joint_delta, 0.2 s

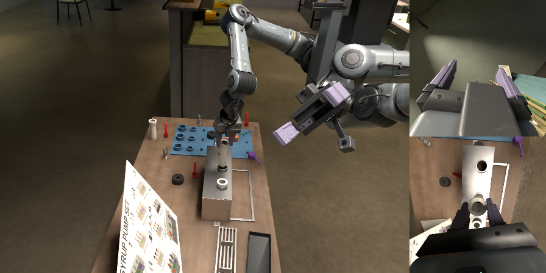R joints 115 1 -119 105 -72 19 94, 408 -50 1034, 1 -26 -97, -100 -5 0, 39. L joints 20 129 -5 130 -65 -63 116, 434 585 1490, 64 74 22, 55 -25 -80, 94. Torso joints 478. Base. Camera 671 1030 1748, -14 -84 -53, -99 15 3

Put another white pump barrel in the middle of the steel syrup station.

R492496496497503493502494 B500500500
